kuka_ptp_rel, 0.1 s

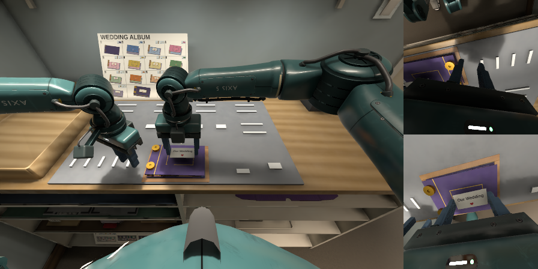R joints 97 5 -98 87 -82 83 82, 420 59 71, -1 0 -100, 0 -100 0, 72. L joints 110 53 -113 121 -83 78 -140, 384 208 71, 0 1 -100, 42 91 1, 32. Torso joints 342. Base. Head 0 44. Camera 112 0 434, 72 0 -69, 0 -100 0

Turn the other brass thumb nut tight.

R: PTP_REL {A1 -0.02, A2 -0.47, A3 0.05, A4 -0.41, A5 0.01, A6 0.04, A7 0.07}
R: GRIP(70.8)
L: PTP_REL {A1 0.08, A2 0.37, A3 -0.02, A4 0.16, A5 -0.12, A6 0.07, A7 0.86}
